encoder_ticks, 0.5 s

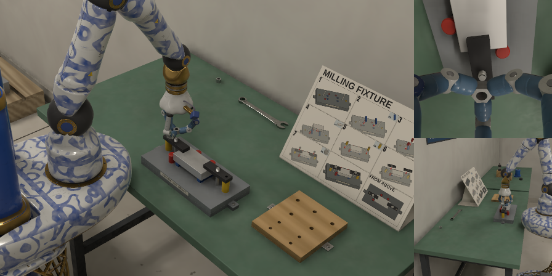R joints 42 13 37 136 -14 34 -138, 367 -42 109, 1 0 -100, -80 59 0, 12, tips 0 -15 131, 11 7 131, -12 7 131. Torso joints 575. Base. Camera -596 -1168 1196, 56 58 -60, 74 -67 4
2525,2199,2465,3590,1891,2437,477,12,0,-15,131,11,7,131,-12,7,131,575,0,0,2048

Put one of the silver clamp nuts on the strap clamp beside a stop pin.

2515,2211,2459,3589,1877,2432,492,0,0,-11,129,4,3,126,-5,3,126,575,0,0,2048
